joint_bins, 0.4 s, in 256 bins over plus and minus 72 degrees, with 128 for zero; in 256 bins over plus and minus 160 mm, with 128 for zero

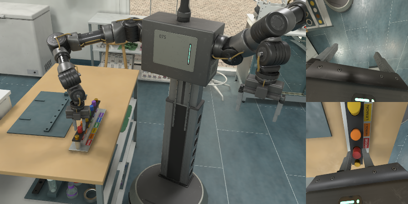R joints 75 53 -101 110 -71 -16 112, 430 -358 105, 1 0 -100, -54 84 0, 31. L joints -20 137 25 110 -68 39 137, 436 436 479, 0 0 -100, 0 100 0, 110. Torso joints 853. Base. Camera 1307 474 990, -77 -37 -52, -46 89 4

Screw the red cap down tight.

131 127 122 128 131 129 41 72 128 128 128 128 128 128 128 255 129 128 128 128
